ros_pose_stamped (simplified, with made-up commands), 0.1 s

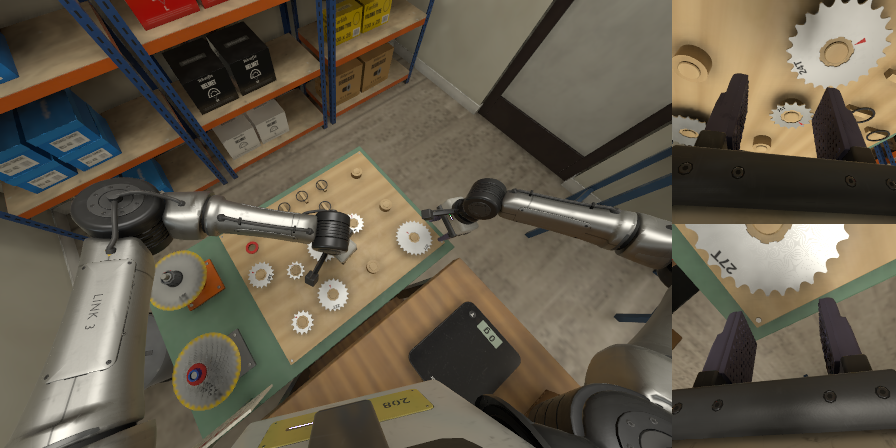R 383 -364 57, -2 17 -98, 100 9 0, 53. L 370 -45 99, 7 -9 -99, 80 60 0, 55. Base. Camera 215 -11 691, 35 -7 -93, -19 -98 0
right_pose: {position: {x: 0.3827, y: -0.3644, z: 0.0573}, orientation: {x: -0.672, y: -0.735, z: -0.059, w: 0.065}}
right_gripper: {position: 0.0534}
left_pose: {position: {x: 0.3697, y: -0.0452, z: 0.0987}, orientation: {x: 0.447, y: 0.893, z: -0.026, w: 0.053}}
left_gripper: {position: 0.0546}
base: {forward: 0.0000, left: 0.0000, turn_left: 0.000}

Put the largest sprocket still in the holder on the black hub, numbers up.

right_pose: {position: {x: 0.3827, y: -0.3644, z: 0.0575}, orientation: {x: -0.672, y: -0.735, z: -0.059, w: 0.065}}
left_pose: {position: {x: 0.3692, y: -0.0946, z: 0.0867}, orientation: {x: 0.519, y: 0.852, z: -0.036, w: 0.062}}
base: {forward: -0.0001, left: 0.0002, turn_left: 0.000}
